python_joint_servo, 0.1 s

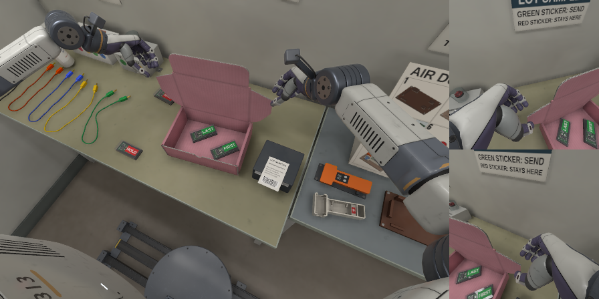R joints 81 42 -94 82 92 -36 40, 658 -118 240, -15 51 -85, 98 16 -8, 32, tips 15 23 125, 21 70 125, 4 71 126, -12 71 122, -28 73 110. L joints 45 58 -43 96 73 -55 42, 607 274 251, -3 -52 -86, -99 -7 7, 32, tips 15 -23 124, 21 -70 126, 4 -71 125, -12 -71 122, -28 -73 109. Torso joints 867. Base. Camera 229 -204 734, 39 26 -88, 43 -90 -7
right.servo_j([1.421, 0.733, -1.636, 1.432, 1.604, -0.632, 0.694])
right.gripper.move(0.032)
right.move_thumb(0.015, 0.023, 0.125)
right.move_index(0.021, 0.070, 0.125)
right.move_middle(0.004, 0.071, 0.126)
right.move_ring(-0.012, 0.071, 0.122)
right.move_little(-0.028, 0.073, 0.110)
left.servo_j([0.781, 1.016, -0.749, 1.680, 1.280, -0.963, 0.726])
left.gripper.move(0.032)
left.move_thumb(0.015, -0.023, 0.124)
left.move_index(0.021, -0.070, 0.126)
left.move_middle(0.004, -0.071, 0.125)
left.move_ring(-0.012, -0.071, 0.122)
left.move_little(-0.028, -0.073, 0.109)
torso.move(0.867)
base.move(0.000, 0.000, 0.000)

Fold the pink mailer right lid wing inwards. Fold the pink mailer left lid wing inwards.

right.servo_j([1.421, 0.734, -1.635, 1.433, 1.604, -0.631, 0.694])
right.move_index(0.021, 0.070, 0.126)
left.servo_j([0.765, 0.998, -0.748, 1.649, 1.291, -0.932, 0.701])
left.gripper.move(0.033)
left.move_thumb(0.015, -0.023, 0.125)
left.move_ring(-0.012, -0.072, 0.121)
